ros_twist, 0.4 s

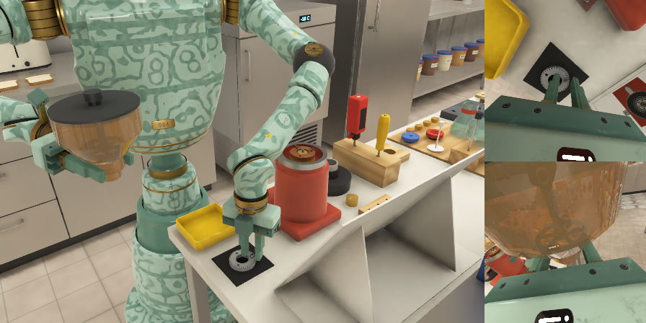R 517 -104 1080, 69 70 -18, 71 -70 0, 52. L 495 132 810, 1 -1 -100, 67 74 0, 22. Base. Camera 1086 -38 1374, -85 22 -49, 27 96 -3

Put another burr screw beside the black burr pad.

right_twist: {linear: {x: 0.000, y: 0.000, z: 0.000}, angular: {x: 0.00, y: 0.00, z: 0.00}}
right_gripper: {position: 0.041}
left_twist: {linear: {x: -0.002, y: -0.001, z: 0.054}, angular: {x: 0.00, y: 0.00, z: 0.00}}
left_gripper: {position: 0.022}
cmd_vel: {linear: {x: 0.000, y: 0.000}, angular: {z: 0.000}}
